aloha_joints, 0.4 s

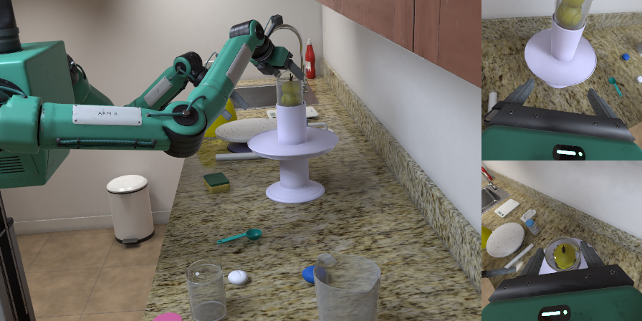R joints 77 -10 -55 64 -136 67 17, 739 247 367, 55 55 -63, 71 -70 1, 74. L joints 20 48 -3 124 -121 79 5, 582 325 253, 66 -35 -67, -46 -89 0, 110. Torso joints 780. Base. Camera 571 -1334 687, 1 94 -34, 100 -4 -8
[0.347, 0.838, -0.056, 2.156, -2.111, 1.375, 0.084, 1.00, 1.346, -0.177, -0.965, 1.121, -2.368, 1.167, 0.305, 0.68, 0.780, 0.000, 0.000, 0.000]

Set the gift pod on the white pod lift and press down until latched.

[0.350, 0.837, -0.057, 2.152, -2.109, 1.375, 0.083, 1.00, 1.275, -0.165, -1.004, 1.122, -2.393, 1.111, 0.309, 0.58, 0.779, 0.000, 0.000, 0.000]
